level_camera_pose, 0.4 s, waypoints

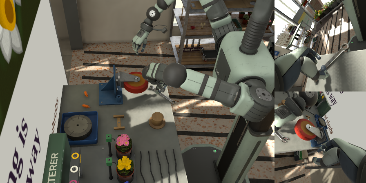R 29 924 1174, 0 100 0, -72 0 -69, 11, tips 13 23 104, 13 56 105, 5 37 62, -8 34 55. L 143 1056 1024, -1 100 -1, -68 -1 -73, 14, tips 14 -20 90, 14 -57 91, 5 -36 63, -8 -34 55. Base. Camera 1082, 1 72 69, 100 -2 0
R507731543500600500428500431011t500500500i500500500m500500500r500500500 L536764506499600499432499427014t500500500i500500500m500500500r500500500 B500500500

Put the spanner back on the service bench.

Ri501499500m499500500 L535765506499600499432499427013t501499500i500499500m500500501r499500500
